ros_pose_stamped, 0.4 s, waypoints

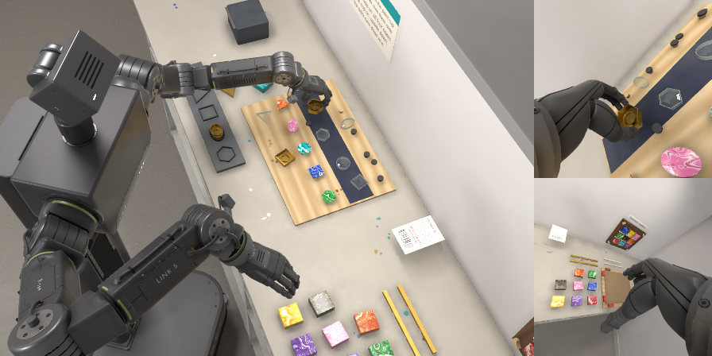R 473 -165 449, 0 0 -100, 100 0 0, 81, tips 13 -10 103, 18 89 104, 3 90 105, -11 90 102, -24 88 86. L 436 549 68, 0 1 -100, -89 -46 -1, 39, tips 13 -13 104, 20 -64 106, 6 -65 105, -8 -34 49, -17 -33 44. Base. Camera 598 -602 1531, -14 51 -85, 97 24 -2
right_pose: {position: {x: 0.4733, y: -0.1648, z: 0.4494}, orientation: {x: -0.708, y: -0.707, z: 0.001, w: 0.001}}
right_gripper: {position: 0.0806}
right_thumb: {thumb_x: 0.0126, thumb_y: -0.0104, thumb_z: 0.1033}
right_index: {index_x: 0.0177, index_y: 0.0890, index_z: 0.1043}
right_middle: {middle_x: 0.0033, middle_y: 0.0896, middle_z: 0.1053}
right_ring: {ring_x: -0.0105, ring_y: 0.0899, ring_z: 0.1022}
right_little: {little_x: -0.0237, little_y: 0.0878, little_z: 0.0858}
left_pose: {position: {x: 0.4360, y: 0.5489, z: 0.0678}, orientation: {x: -0.853, y: 0.522, z: 0.001, w: 0.004}}
left_gripper: {position: 0.0386}
left_thumb: {thumb_x: 0.0128, thumb_y: -0.0133, thumb_z: 0.1042}
left_index: {index_x: 0.0204, index_y: -0.0643, index_z: 0.1057}
left_middle: {middle_x: 0.0056, middle_y: -0.0646, middle_z: 0.1052}
left_ring: {ring_x: -0.0080, ring_y: -0.0336, ring_z: 0.0492}
left_little: {little_x: -0.0175, little_y: -0.0326, little_z: 0.0442}
base: {forward: 0.0000, left: 0.0000, turn_left: 0.000}

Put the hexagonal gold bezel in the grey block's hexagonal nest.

right_pose: {position: {x: 0.4734, y: -0.1654, z: 0.4492}, orientation: {x: -0.708, y: -0.707, z: 0.001, w: 0.000}}
left_pose: {position: {x: 0.3527, y: 0.4736, z: 0.0686}, orientation: {x: -0.746, y: 0.666, z: -0.002, w: 0.000}}
left_gripper: {position: 0.0244}
left_thumb: {thumb_x: 0.0135, thumb_y: -0.0246, thumb_z: 0.1025}
left_index: {index_x: 0.0195, index_y: -0.0586, index_z: 0.1046}
left_middle: {middle_x: 0.0054, middle_y: -0.0593, middle_z: 0.1037}
left_ring: {ring_x: -0.0080, ring_y: -0.0341, ring_z: 0.0483}
left_little: {little_x: -0.0175, little_y: -0.0336, little_z: 0.0435}
base: {forward: -0.0003, left: 0.0004, turn_left: 0.000}
